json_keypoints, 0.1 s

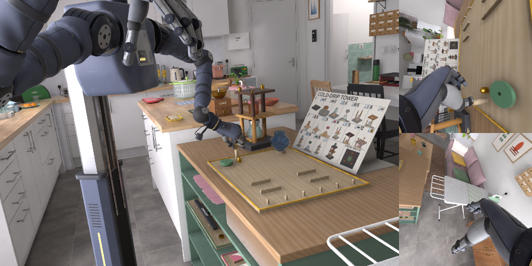R 374 -500 499, 0 0 -100, 100 0 0, 96, tips 15 -12 123, 21 106 124, 4 106 125, -13 107 122, -28 104 102. L 350 356 81, 21 53 -82, -96 29 -5, 17, tips 15 -24 124, 15 -69 125, 6 -43 74, -10 -40 66, -21 -39 59. Base. Camera 564 -992 496, -27 93 -24, 96 25 -9
{"right": {"points": [373.6, -499.8, 619.0, 315.6, -499.8, 499.0, 431.6, -499.7, 499.0], "thumb": [14.9, -12.0, 123.1], "index": [21.1, 105.7, 124.2], "middle": [3.9, 106.3, 125.3], "ring": [-12.5, 106.7, 121.6], "little": [-28.2, 104.4, 102.2]}, "left": {"points": [325.5, 292.5, 180.2, 332.5, 361.3, 80.4, 368.2, 350.4, 82.4], "thumb": [14.9, -23.8, 124.5], "index": [15.4, -68.9, 125.2], "middle": [6.4, -43.4, 74.3], "ring": [-9.6, -40.5, 65.9], "little": [-21.2, -39.4, 59.3]}, "base": [0.0, 0.0, 0.000]}

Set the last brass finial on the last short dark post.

{"right": {"points": [373.9, -500.0, 619.0, 315.9, -500.0, 499.0, 431.9, -499.9, 499.0]}, "left": {"points": [323.7, 292.8, 169.1, 332.6, 361.8, 69.6, 367.8, 349.3, 71.1], "thumb": [14.9, -23.9, 124.5], "index": [15.0, -69.4, 125.1], "middle": [6.3, -43.7, 74.0], "ring": [-9.7, -40.6, 65.6], "little": [-21.0, -39.5, 59.7]}}
